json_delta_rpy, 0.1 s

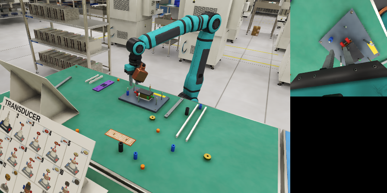R 369 -361 906, 0 -1 -100, -66 75 -1, 29. Camera 1453 -149 1460, -86 -11 -50, -16 99 6

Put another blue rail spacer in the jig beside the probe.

{"arm": {"position": {"x": 1.7, "y": 26.7, "z": 1.6}, "rotation": {"roll": -0.1, "pitch": 0.0, "yaw": 1.9}}}
